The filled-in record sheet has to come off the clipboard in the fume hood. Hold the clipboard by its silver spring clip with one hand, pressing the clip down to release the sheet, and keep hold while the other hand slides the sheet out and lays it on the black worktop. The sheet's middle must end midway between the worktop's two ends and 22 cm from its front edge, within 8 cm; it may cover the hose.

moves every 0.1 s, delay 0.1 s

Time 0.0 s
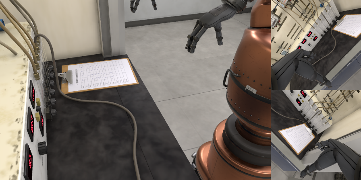C537 R512588516500600500404500472081t513490603i518589604m503590605r489590602e596496532 L550577407500600500596501529081t513510603i518411604m503411605r489410602e636487398

hold
Rm500499500
Ri498500500m500484499r500491501
Ri496500500m500463488r500464495
Ri496500500m501453468r502446473
Ri497500500m502464463r502457456
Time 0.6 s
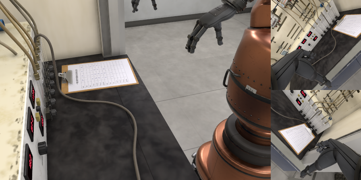C537 R512588516500600500404500472073t513490603i515589604m503562599r489566601e596496532 L550577407500600500596501529081t513510603i518411604m503411605r489410602e636487398

Rm501484473r502480460
Rm501496488
Rm500499494
Rm500500496r500500498
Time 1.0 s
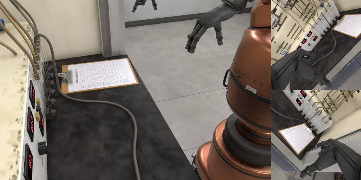C537 R512588516500600500404500472061t513489603i513589604m505537566r491534557e596496532 L550577407500600500596501529081t513510603i518411604m503411605r489410602e636487398

Rm500500497 Lm500501500
Rr500500499 Li498500500m500516499r500509501
Li496500500m500537488r500536496
Li496500500m501547468r502554473
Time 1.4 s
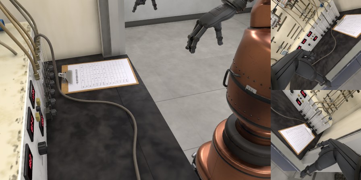C537 R512588516500600500404500472061t513489603i513589604m505537562r491534556e596496532 L550577407500600500596501529078t513510603i516411604m503428603r489423603e636487398

Li497500500m502536463r502544457
Lm501516473r502521462
Lm501504488
Lm500501494
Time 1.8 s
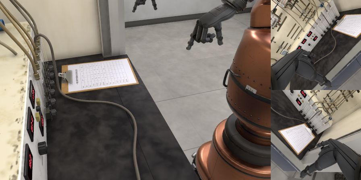C537 R512588516500600500404500472061t513489603i513589604m505537562r491534555e596496532 L550577407500600500596501529061t513511603i513411604m505463566r491467560e636487398

Rt500501500i500499500 Lt500499500i500501500m500500496r500499495
R497501498499503501500t500508501i499491500 L497501502499501500500t500492501i499509500
R492504495497508501500t500512496i500487494 L492504505499504501500t500488496i500513494
R487507492496512502500t500515490i500485488 L485507508498506502500t500485490i500515488
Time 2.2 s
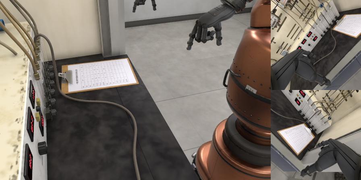C537 R511589516499600499403499475053t513494604i512582604m505537562r491534555e595496532 L549577407499600499596501528053t513506604i513418604m505463563r491466556e635487398

R483509490495515502500t500513487i500490488 L480509511497508503500t500487487i501511488
R481510490494517502500t500508497i500497500 L476510514496510503500t500490490i500508493
R481510490494518503500t500511498i501490498m500500498r500500498 L473512516495512503500t500496495i500503497
R482510489495518503500t500501497i500499498m501500500r500501500 L471513517495513504500t500497498i500502499
